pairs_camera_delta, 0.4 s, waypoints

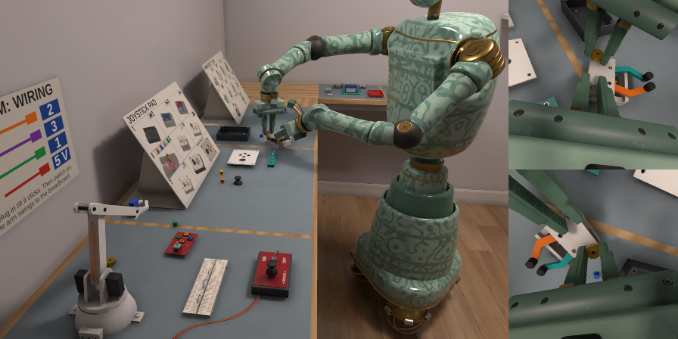R 54 -151 1527, -1 90 43, -92 16 -36, 20. L 95 -131 1490, -60 23 77, 71 -30 64, 12. Base. Camera 1372, -1 -90 -43

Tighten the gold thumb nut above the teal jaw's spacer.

R: position x=+0 y=+1 z=+1 rotation rx=-0.5 ry=+43.2 rz=+20.8 grip=-20 | L: position x=+1 y=+9 z=+4 rotation rx=-0.7 ry=+0.3 rz=-1.0 | base forward=+0 left=+0 turn_left=+0.0
